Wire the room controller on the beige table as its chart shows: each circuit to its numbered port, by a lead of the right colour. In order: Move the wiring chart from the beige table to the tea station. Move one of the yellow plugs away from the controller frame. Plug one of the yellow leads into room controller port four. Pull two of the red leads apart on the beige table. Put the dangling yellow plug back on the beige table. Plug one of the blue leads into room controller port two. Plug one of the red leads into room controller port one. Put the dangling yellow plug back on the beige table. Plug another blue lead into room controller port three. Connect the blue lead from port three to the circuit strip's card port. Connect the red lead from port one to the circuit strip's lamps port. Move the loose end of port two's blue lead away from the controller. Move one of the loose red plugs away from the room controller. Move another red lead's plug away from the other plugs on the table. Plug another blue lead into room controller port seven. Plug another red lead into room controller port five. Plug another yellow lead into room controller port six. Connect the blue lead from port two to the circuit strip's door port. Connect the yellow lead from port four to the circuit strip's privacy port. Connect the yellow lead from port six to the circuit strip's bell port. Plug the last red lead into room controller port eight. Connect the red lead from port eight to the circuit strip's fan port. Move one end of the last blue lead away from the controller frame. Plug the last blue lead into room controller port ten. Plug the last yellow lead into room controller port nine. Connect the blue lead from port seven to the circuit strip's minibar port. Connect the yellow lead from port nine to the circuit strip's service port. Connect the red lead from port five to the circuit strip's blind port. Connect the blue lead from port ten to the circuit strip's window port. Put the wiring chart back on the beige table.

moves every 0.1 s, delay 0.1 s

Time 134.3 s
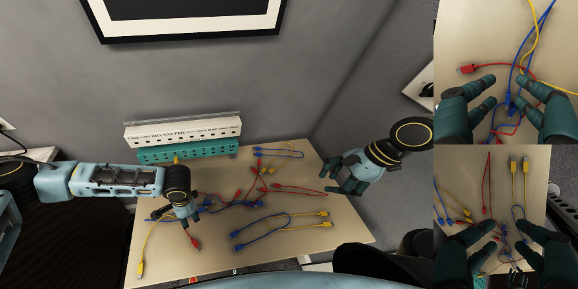C551 R582609301476597501498501400028t518478631i519522631m481521631r481479631e622538231 L475650294497600498452501588027t519521631i519479631m481479631r481522631e406571280

L502516504502503498500
R498499498
hold
R499499498 L499500499
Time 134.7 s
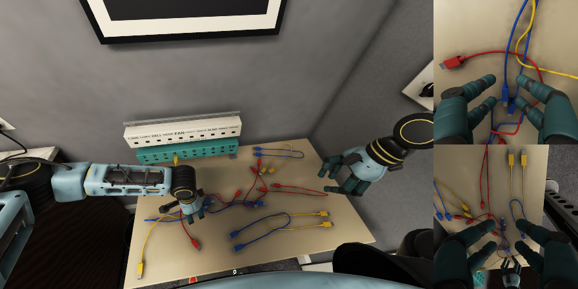C551 R581608301474597501498500400028t518478631i519522631m481521631r481479631e622538231 L477655296499600499456500590027t519521631i519479631m481479631r481522631e407573280

hold
Rt500494500i500506500m500507500r500493500 L500500500499499500500t500495500i500505500m500504500r500495500
Rt500482500i500518500m500519500r500481500 L500502501495499498500
Rt500471500i500529500m500529500r500471500 L500505503491499496500t500495500i500505500m500504500r500495500
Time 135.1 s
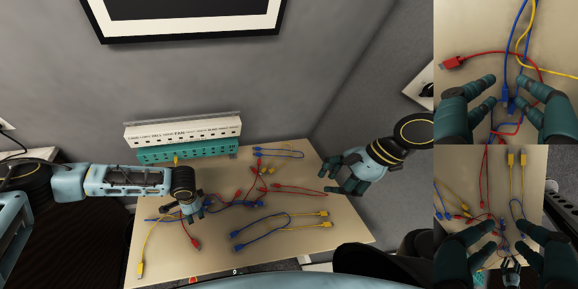C551 R581608300474597500498500400034t518475631i519525631m481525631r481475631e622538231 L477655296499600499456501590022t519519631i519481631m481480631r481520631e407573280

Rt500465500i500536500m500536500r500464500 L499508505486499494500t500499500i500501500m500500501r500499500
Rt500474500i500529500m500529500r500471500 L499510507484499493500t500494498i500509497m500508497r500491497
Rt500485499i500518499m500518499 L499511507482499492500t500499500i500502500m500502500r500498500
L500511507483499492500t500495499i500508498m500508498r500492498
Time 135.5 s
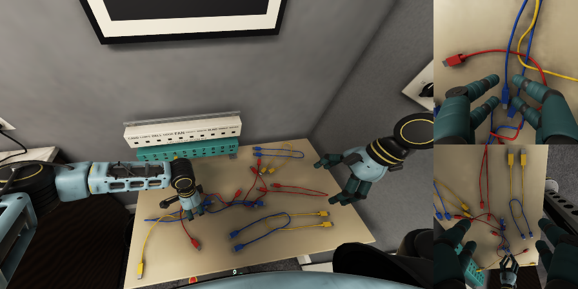C551 R581608300474597500498500400109t518437632i519562632m481562632r481438632e622538231 L477658298506598482455518587011t519514630i519487630m481485630r481514630e409576280

L500511505487499493500t500502501i500498501m500498501r500502501
L500510503492500495500i500497501m500498501
L499510500
L499508499m500499501r500502501
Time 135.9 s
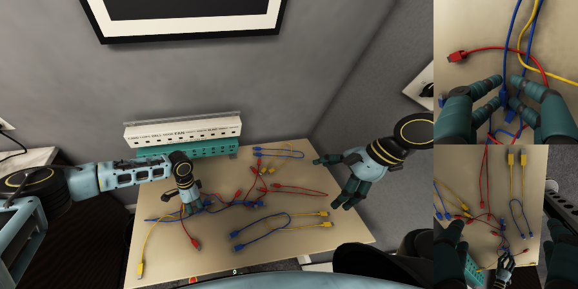C551 R581608300474597500498500400112t518434631i519566631m481566631r481434631e622538230 L477661299513594467457535583012t519515631i519486630m481486630r481514630e411580279

L500506497500499500500
L501503497499499500500
L501502495
L502501495500500500500
